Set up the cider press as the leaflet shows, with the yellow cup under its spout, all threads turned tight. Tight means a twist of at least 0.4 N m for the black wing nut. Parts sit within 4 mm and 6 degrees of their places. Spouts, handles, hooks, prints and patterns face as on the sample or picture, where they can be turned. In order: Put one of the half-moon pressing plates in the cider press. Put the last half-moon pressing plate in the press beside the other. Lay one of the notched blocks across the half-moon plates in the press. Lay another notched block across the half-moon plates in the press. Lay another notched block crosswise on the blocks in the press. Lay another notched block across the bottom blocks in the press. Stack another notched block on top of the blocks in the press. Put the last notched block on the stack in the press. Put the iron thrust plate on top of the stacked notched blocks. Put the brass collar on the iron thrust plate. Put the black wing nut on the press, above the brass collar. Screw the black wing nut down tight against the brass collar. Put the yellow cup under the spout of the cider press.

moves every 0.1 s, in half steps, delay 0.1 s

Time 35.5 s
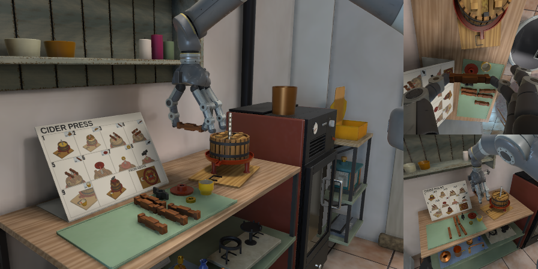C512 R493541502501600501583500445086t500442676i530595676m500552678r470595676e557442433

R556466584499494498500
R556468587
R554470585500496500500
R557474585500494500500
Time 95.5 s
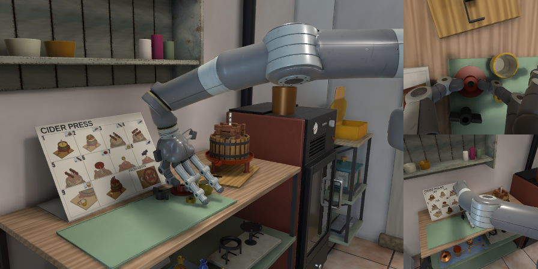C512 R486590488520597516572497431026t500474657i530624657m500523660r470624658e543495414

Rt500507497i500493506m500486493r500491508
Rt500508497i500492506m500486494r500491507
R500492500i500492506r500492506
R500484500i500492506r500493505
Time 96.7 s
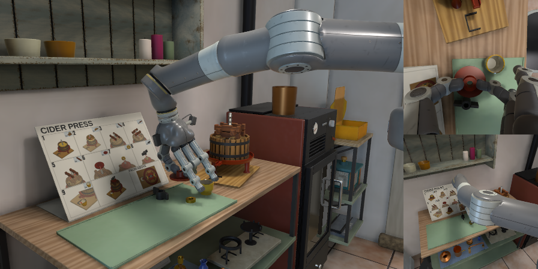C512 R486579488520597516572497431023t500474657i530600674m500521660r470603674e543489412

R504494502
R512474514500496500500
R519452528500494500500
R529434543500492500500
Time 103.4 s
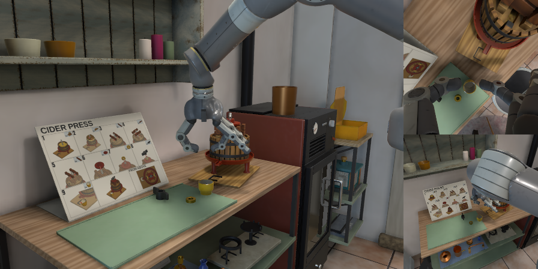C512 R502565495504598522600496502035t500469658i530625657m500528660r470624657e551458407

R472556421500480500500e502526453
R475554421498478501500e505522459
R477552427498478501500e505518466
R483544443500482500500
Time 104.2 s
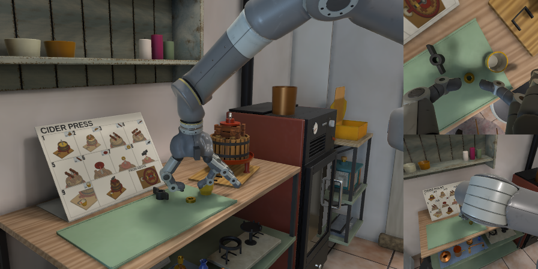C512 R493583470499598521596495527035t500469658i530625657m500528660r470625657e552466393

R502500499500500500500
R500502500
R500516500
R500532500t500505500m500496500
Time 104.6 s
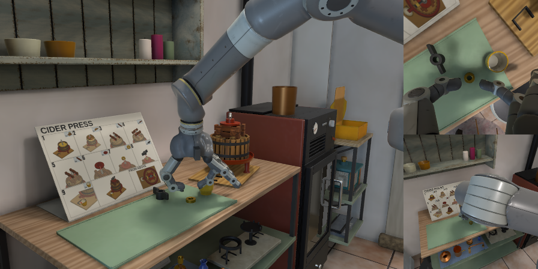C512 R493584470499598521596495527035t500469658i530625657m500528660r470625657e552466393

R500540500m500495500
R500536500t500505500m500495500
R501520502t500503500m500495500
Rt500503500m500495500
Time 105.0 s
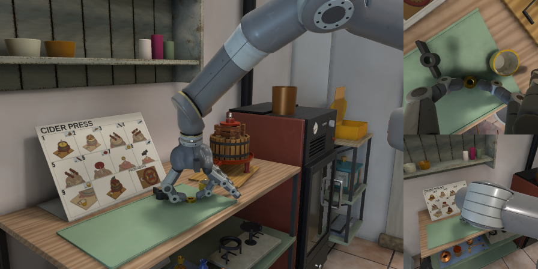C512 R493592470499598521596495527025t500474658i530625657m500523660r470625657e551471394

R503500500m500495500
Rt500499499m500499499
Rt500501499i500497503m500497498r500497503
Ri500493506m500496498r500493506
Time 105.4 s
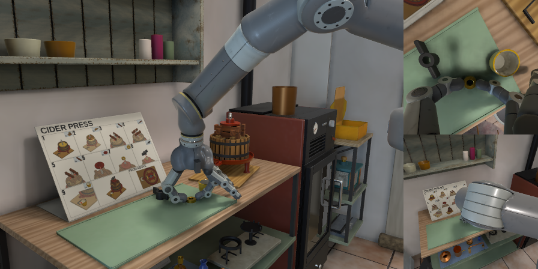C512 R493592470499598521596495527022t500475658i530625657m500520660r470625657e550471394

Rt500503499i500493506m500495499r500493506
Ri500494505r500492506
R499494498t500504499i500494505r500492506
R499486498i500494504r500492506
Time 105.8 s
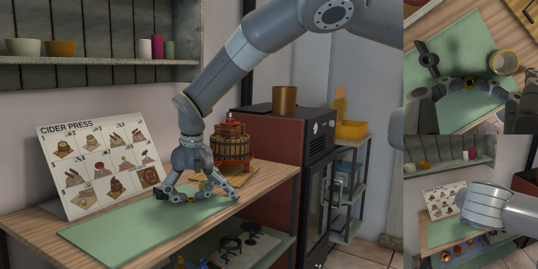C512 R493592470499598521596495527020t500475658i530618663m500518660r470619662e550471394

R498472501t500504499i500497502m500495498r500492506
R498460501t500504498i500498501m500494497r500492505
R500456500t500505498i500494504m500493497r500493505
R501460502i500492505m500492497r500493504
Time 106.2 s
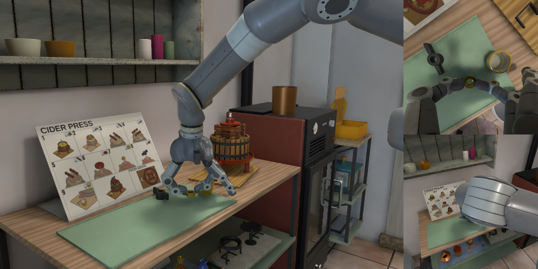C512 R493585470499598521596496527019t500476658i530613667m500519660r470609669e552467394

R500476500i500492505m500492496r500493504
Rt500506497i500493504
Ri500493503r500494503
Ri500494503r500494503
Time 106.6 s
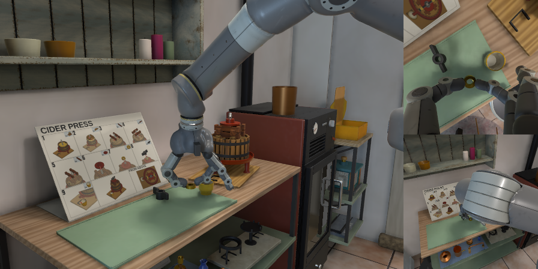C512 R493581470499598521596495527019t500476658i530603673m500519660r470602673e553464393

R503496503i500495503
R508478519500502500500i500495502r500496502
R514458538498504501500
R523442554497506500500
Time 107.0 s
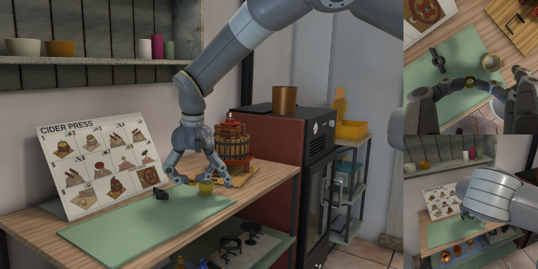C512 R494577473499598521596496526019t500476658i530596676m500519660r470596676e553463394

R528436566496506498500
R530434572497506500500
R533436575499506498500
R532438575499504498500
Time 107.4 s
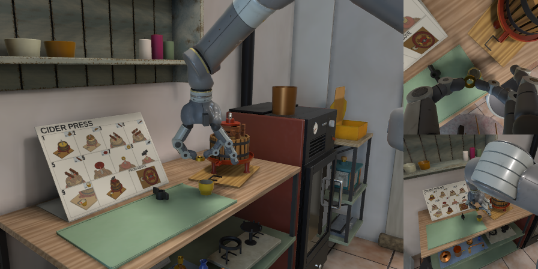C512 R500563487500598519597496522019t500476658i530594676m500519660r470595676e554453402

R531440576499504498500e504474544
R534440579500506500500e502478543
R534442579500506500500
R535446578500506500500
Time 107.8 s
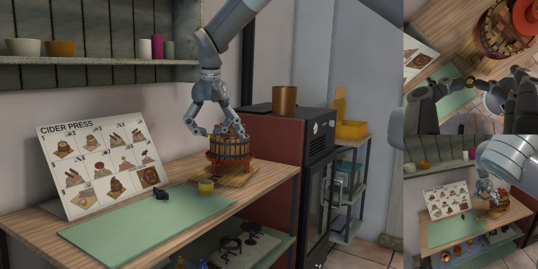C512 R508550504501598519598496518019t500476658i530594676m500519660r470595676e556447412

R535448581503506500500
R536452582503506500500
R539456582503506500500
R540464584503506500500
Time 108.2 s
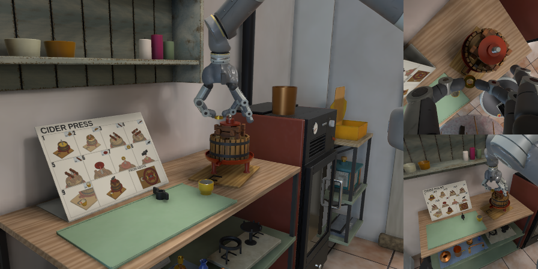C512 R516539522501598520599496514019t500476658i530594676m500519660r470595676e557442423

R541476578502508499500
R536494564502508499500
R531508545501506502500
R518508521
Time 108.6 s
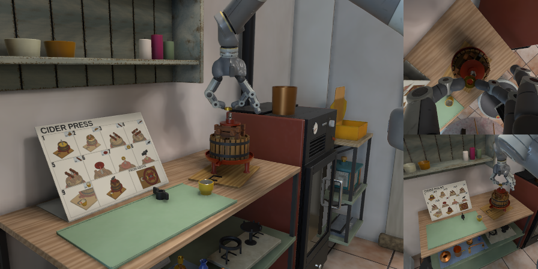C512 R524535538503598520600495508019t500476658i530594676m500519660r470595676e558442435

hold
R499500498
hold
hold
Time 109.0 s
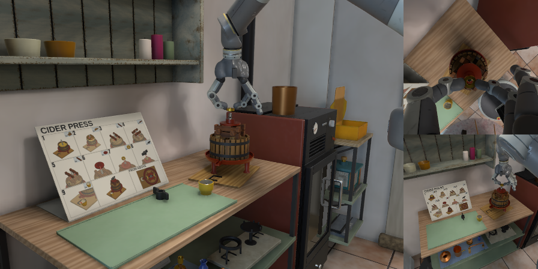C512 R525536540502598521600496508019t500476658i530594676m500519660r470595676e558442437

R500504500499500498500
R499510498
R497512500
R499512498
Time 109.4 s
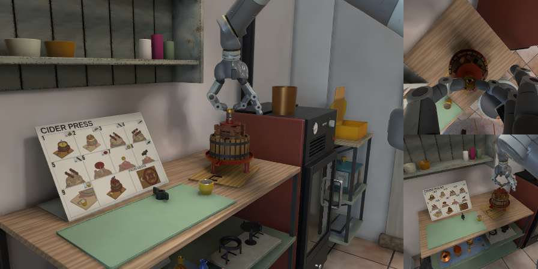C512 R525538540503598520600495508019t500476658i530594676m500519660r470595676e557443437

R500512500
R500514500
R500520500
R500522500
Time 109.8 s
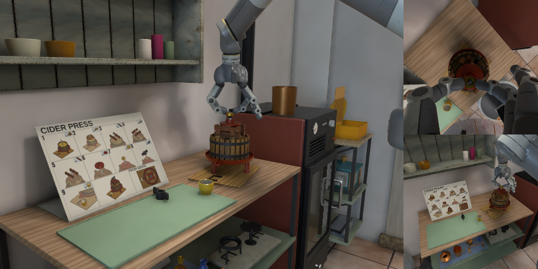C512 R525541540503598520600495508019t500476658i530594676m500519660r470595676e557444437

R500514500
hold
hold
hold
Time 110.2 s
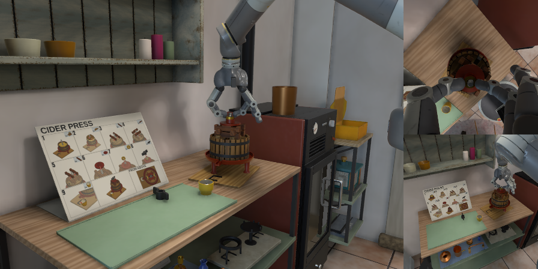C512 R525543540503598520600495508019t500476658i530594676m500519660r470595676e556445438

Rt500503499m500495498
Rt500499500m500499500
Rt500498500m500502500
Rt500497500m500503500
Rt500496500i500502499m500506500r500502499
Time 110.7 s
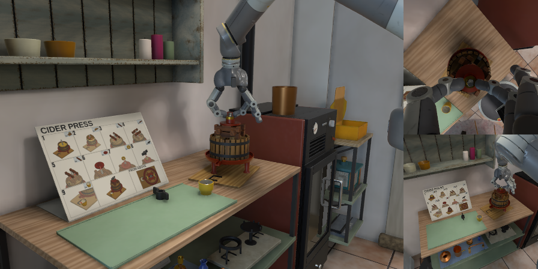C512 R525543539503598520600495508022t500475658i530594676m500520660r470595676e556445438

Rt500494500i500515492m500508500r500515492
Rt500496500i500520489r500520488
Ri500517490r500520487
Ri500514490r500515489
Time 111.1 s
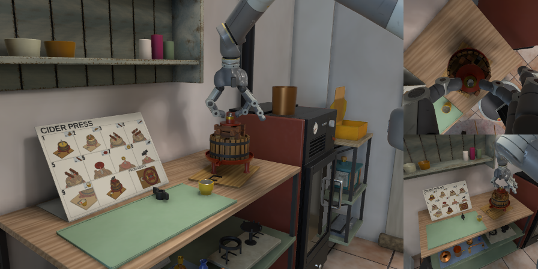C512 R525543539503598520600495508033t500470658i530610668m500527660r470610668e556445438

Ri500511491r500510492
Ri500509493r500506495
hold
Rr500502498
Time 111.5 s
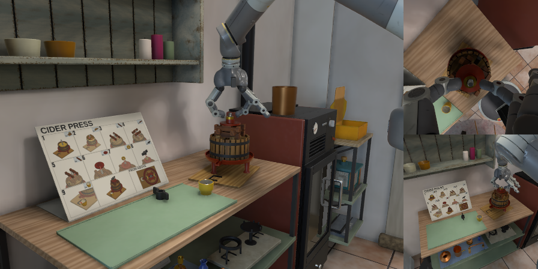C512 R525543539503598520600495508035t500470658i530624657m500528661r470623658e556445438

hold
R500498500
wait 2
R500498500
R501490502
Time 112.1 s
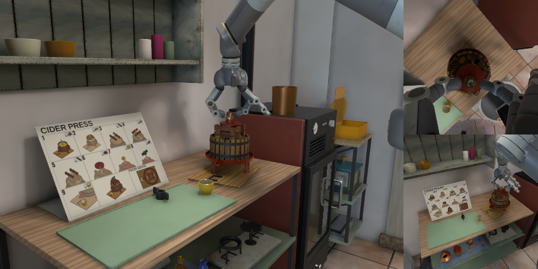C512 R525543539503598520600495508035t500470658i530624657m500528661r470624657e556445438

R501476502
R500466500
R500466500
R500476500
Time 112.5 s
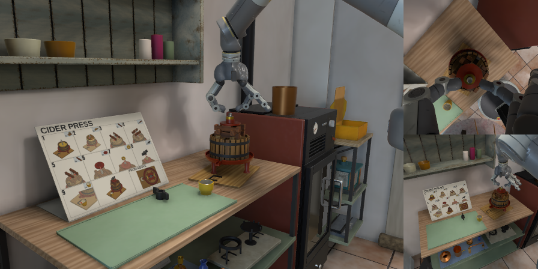C512 R525538540503598520600495508035t500470658i530624657m500528661r470624657e557443437

R500490500
hold
hold
Rt500498503m500503502
Rt500487512m500516512
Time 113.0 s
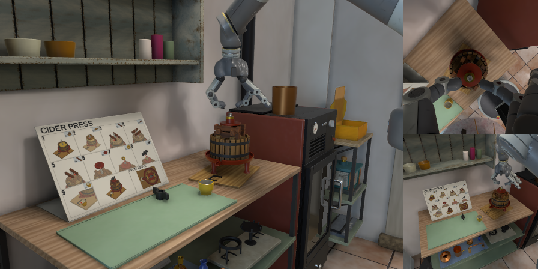C512 R525535540503598520600495508035t500470658i530624657m500528661r470624657e558442437

Rt500465520m500538519
Rt500447515m500547515
Rt500453506m500540505
Rm500525499
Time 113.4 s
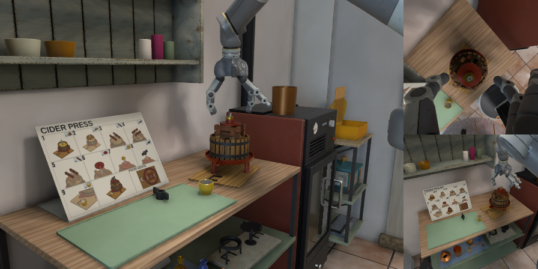C512 R525535540503598520600495508119t500429679i530624657m500571680r470624657e558442437

Rt500486497m500514498
hold
hold
R479506479497510500500t500508500m500491500
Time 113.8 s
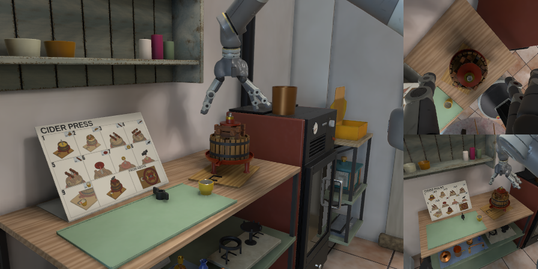C512 R525535540503598520600495508152t500408676i530624657m500591678r470624657e558442437

R458512454496522501500t500512500m500488500
R441522437494528502500t500511499m500489499e474538467
R435526430491530502500t500509499m500490499
R432534427491530502500t500507500m500489500
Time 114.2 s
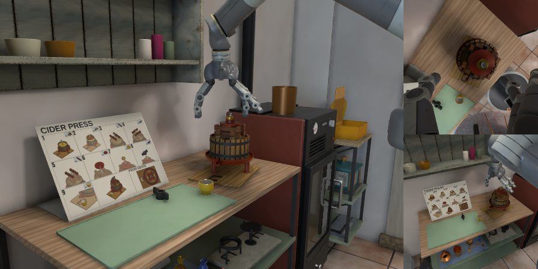C512 R515539529505599516600496491134t500420676i530624657m500578678r470624657e554447432

R432536427493530504500t500507500m500488500
R433538428493528504500t500506499m500488500
R435542430493526504500t500507499m500488500
R437546430493526504500t500507499m500488500
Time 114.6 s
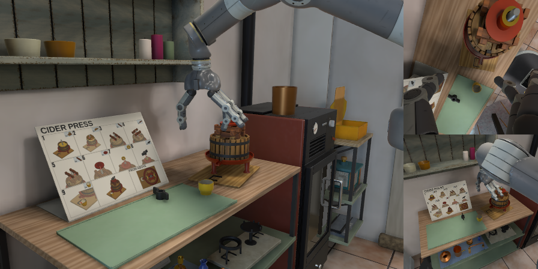C512 R500547512506599509595497469112t500428676i530624657m500563678r470624657e550456426

R437548430494526505500t500508500m500489500
R439550431495526504500t500509500m500495500
R440552430495526504500t500510500m500497500
R443554430497528505500t500510500
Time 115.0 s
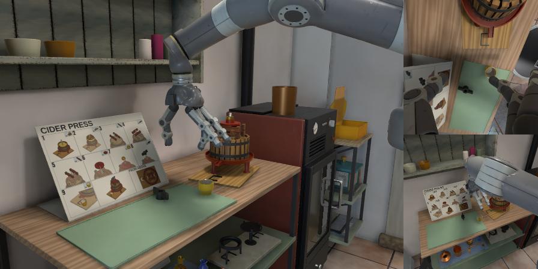C512 R486558497505600504586498450092t500437676i530624657m500552678r470624657e546466422

R447556432497528505500t500505500e491554471
R451558431497526505500t500500501i500498501m500494500r500499502
R458558436497526505500t500501500i500500499m500499500r500501500
R470548449498522504500t500503500i500501499
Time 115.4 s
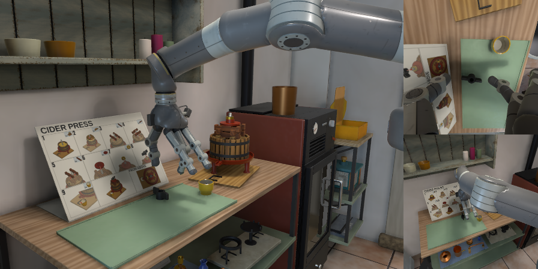C512 R475571481502600501573499432084t500442676i530623658m500549678r470624657e544478416

R481536466498516504500t500504500
R492518481498510504500t500499500
Rt500502500i500498502m500495500r500499500
Rt500503500i500500501m500501500r500501499
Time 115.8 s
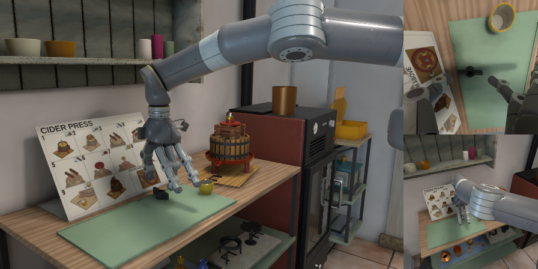C512 R471578474500600500565500424083t500444676i530625657m500550678r470623658e544484412

Ri500499501m500497500
Ri500500499m500503500
Rm500502500r500504496
R501510502i500504496
